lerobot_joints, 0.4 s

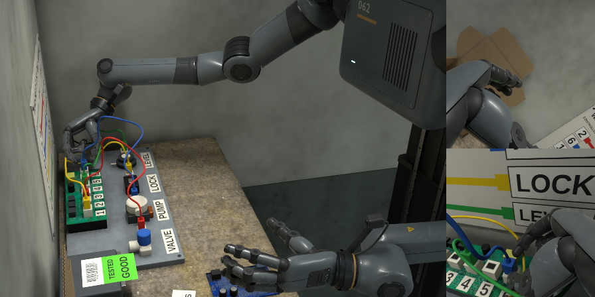R joints 27 34 21 46 73 -65 -24, 619 -462 83, 11 65 -75, 99 -13 4, 9, tips 17 29 122, 25 66 124, 6 44 74, -13 40 66. L joints -30 30 -26 119 20 16 84, 446 137 218, 47 -88 8, -88 -47 -4, 96, tips 17 13 122, 29 -106 123, 6 -107 125, -18 -107 121. Torso joints 792. Base. Camera 788 773 788, -36 -80 -49, -92 40 2
{"right_j1.pos": 26.8, "right_j2.pos": 33.7, "right_j3.pos": 21.2, "right_j4.pos": 45.6, "right_j5.pos": 72.8, "right_j6.pos": -64.8, "right_j7.pos": -23.9, "right_grip.pos": 10, "right_thumb_x.pos": 16.6, "right_thumb_y.pos": 29.1, "right_thumb_z.pos": 122.2, "right_index_x.pos": 25.3, "right_index_y.pos": 66.2, "right_index_z.pos": 124.0, "right_middle_x.pos": 5.6, "right_middle_y.pos": 44.0, "right_middle_z.pos": 73.9, "right_ring_x.pos": -13.1, "right_ring_y.pos": 40.0, "right_ring_z.pos": 65.8, "left_j1.pos": -29.6, "left_j2.pos": 29.6, "left_j3.pos": -26.1, "left_j4.pos": 119.2, "left_j5.pos": 19.5, "left_j6.pos": 15.9, "left_j7.pos": 83.7, "left_grip.pos": 100, "left_thumb_x.pos": 16.8, "left_thumb_y.pos": 12.6, "left_thumb_z.pos": 122.0, "left_index_x.pos": 29.1, "left_index_y.pos": -106.0, "left_index_z.pos": 123.5, "left_middle_x.pos": 5.6, "left_middle_y.pos": -106.9, "left_middle_z.pos": 124.6, "left_ring_x.pos": -18.0, "left_ring_y.pos": -107.0, "left_ring_z.pos": 121.0, "t1.pos": 791.6, "forward.pos": 0.0, "left.pos": 0.0, "turn_left.pos": 0.0}

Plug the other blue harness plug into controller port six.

{"right_j1.pos": 20.2, "right_j2.pos": 33.8, "right_j3.pos": 19.4, "right_j4.pos": 64.0, "right_j5.pos": 66.1, "right_j6.pos": -66.1, "right_j7.pos": -12.2, "right_grip.pos": 30, "right_thumb_x.pos": 17.5, "right_thumb_y.pos": 14.5, "right_thumb_z.pos": 124.1, "right_index_x.pos": 26.3, "right_index_y.pos": 74.2, "right_index_z.pos": 125.0, "right_middle_x.pos": 5.6, "right_middle_y.pos": 44.2, "right_middle_z.pos": 75.2, "right_ring_x.pos": -13.2, "right_ring_y.pos": 40.2, "right_ring_z.pos": 67.1, "left_j1.pos": -29.6, "left_j2.pos": 29.6, "left_j3.pos": -26.1, "left_j4.pos": 119.1, "left_j5.pos": 19.5, "left_j6.pos": 15.9, "left_j7.pos": 83.7, "left_grip.pos": 100, "left_thumb_x.pos": 16.8, "left_thumb_y.pos": 12.6, "left_thumb_z.pos": 122.0, "left_index_x.pos": 29.1, "left_index_y.pos": -105.9, "left_index_z.pos": 123.5, "left_middle_x.pos": 5.6, "left_middle_y.pos": -106.9, "left_middle_z.pos": 124.6, "left_ring_x.pos": -18.0, "left_ring_y.pos": -107.0, "left_ring_z.pos": 121.0, "t1.pos": 791.6, "forward.pos": 0.0, "left.pos": 0.0, "turn_left.pos": 0.0}
